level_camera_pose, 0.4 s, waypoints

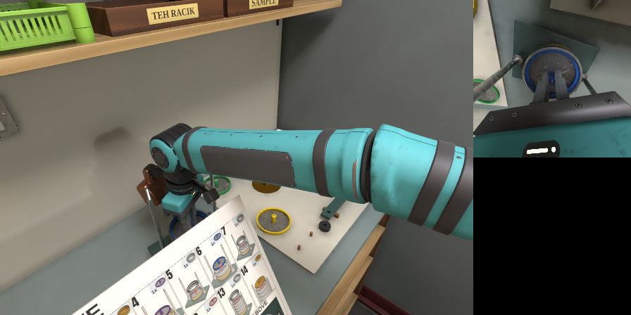R -134 515 474, 0 100 0, -36 0 -93, 13. Base. Camera 1407, -2 56 83, 100 3 0
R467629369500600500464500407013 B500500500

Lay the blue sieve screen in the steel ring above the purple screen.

R466629369500600500464500407032
